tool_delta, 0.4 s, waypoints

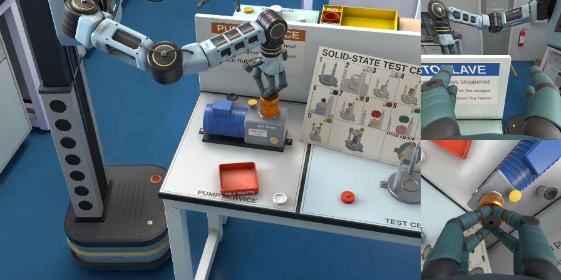R 128 1052 1381, 0 100 0, -52 0 85, 0, tips 19 -6 130, 19 8 129, -19 7 129, -19 -8 129. L -16 957 1746, -24 11 -96, -97 1 24, 112, tips 19 66 131, 19 -66 131, -19 -66 131, -19 66 131. Base. Camera 2050, -3 67 74, 100 5 0

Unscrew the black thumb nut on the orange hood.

R501500499500500384500t499510495i500484492m500486493r500515493 L500500500500500500500 B500500500
